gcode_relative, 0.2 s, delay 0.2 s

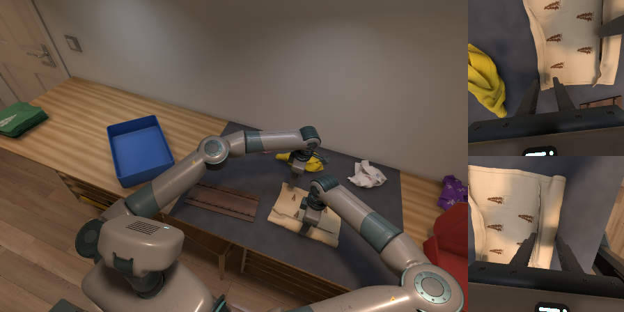R 540 -265 934, 0 0 -100, -99 -15 -1, 50. L 693 -147 957, 0 1 -100, -99 -14 0, 34. Base. Camera -1 -242 1820, 59 33 -74, 52 -85 3

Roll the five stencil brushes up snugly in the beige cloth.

T1 G91 G1 X3.0 Y-1.8 Z5.8 A-0.2 B0.4 C0.0 S46.8
